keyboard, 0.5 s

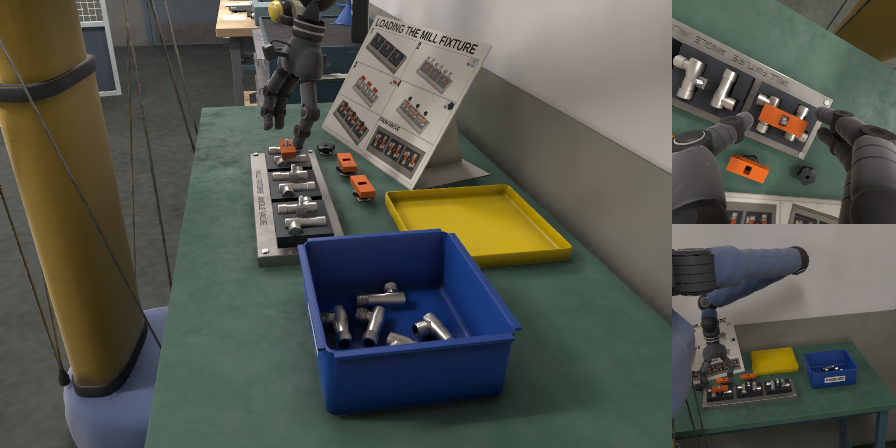R -96 356 1058, -24 97 -8, -52 -6 85, 83, tips 0 -53 177, 15 49 178, -15 57 178. Base. Camera 456, 0 47 88, 100 0 0

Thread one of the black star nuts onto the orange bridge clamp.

> d20 r11 w31 i3 q48 l3 x35 thumb 0 12 0 index 0 -7 0 middle 0 -20 0
